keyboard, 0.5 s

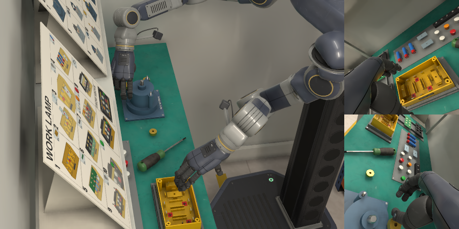R -105 1258 1376, 0 100 0, -8 0 -100, 23, tips 18 31 123, 23 69 125, 6 69 125, -10 40 66, -21 39 59. L 109 1208 985, 0 100 0, 96 0 27, 96, tips 15 12 123, 21 -106 124, 4 -106 125, -13 -107 122, -28 -104 102. Base. Camera 2146, 2 70 71, 100 -3 0

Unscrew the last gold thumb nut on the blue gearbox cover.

R> d12 f1 w22 z11 thumb -3 -4 0
